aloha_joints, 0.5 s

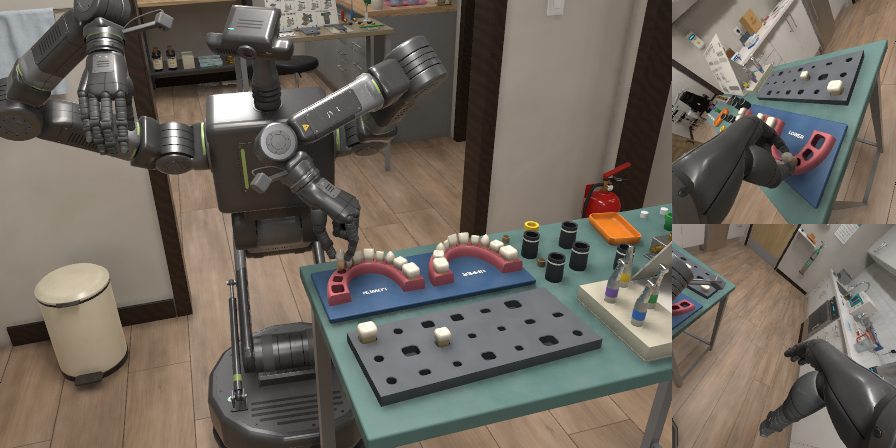R joints 153 58 -81 109 -75 107 -126, 379 -257 286, 0 0 -100, 100 0 0, 96, tips 15 -12 123, 21 106 124, 4 106 125, -13 107 122, -28 104 102. L joints 142 11 -116 99 100 -100 135, 496 89 73, 2 5 -100, -49 -87 -5, 4, tips 15 -35 124, 16 -62 125, 7 -45 63, -10 -42 56, -22 -42 51. Torso joints 157. Base. Camera 1396 -35 617, -87 12 -47, 15 99 -4
[2.471, 0.198, -2.017, 1.729, 1.740, -1.751, 2.348, 0.04, 0.015, -0.035, 0.124, 0.016, -0.062, 0.125, 0.007, -0.045, 0.063, -0.010, -0.042, 0.056, -0.022, -0.042, 0.051, 2.677, 1.017, -1.417, 1.907, -1.309, 1.873, -2.200, 1.00, 0.015, -0.012, 0.123, 0.021, 0.106, 0.124, 0.004, 0.106, 0.125, -0.013, 0.107, 0.122, -0.028, 0.104, 0.102, 0.157, 0.000, 0.000, 0.000]

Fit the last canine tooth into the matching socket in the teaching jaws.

[2.433, 0.190, -2.038, 1.757, 1.707, -1.727, 2.396, 0.00, 0.016, -0.045, 0.121, 0.016, -0.053, 0.122, 0.007, -0.045, 0.063, -0.011, -0.042, 0.056, -0.022, -0.042, 0.051, 2.678, 1.016, -1.417, 1.907, -1.308, 1.873, -2.199, 1.00, 0.015, -0.012, 0.123, 0.021, 0.106, 0.124, 0.004, 0.106, 0.125, -0.013, 0.107, 0.122, -0.028, 0.104, 0.102, 0.157, 0.000, 0.000, 0.000]
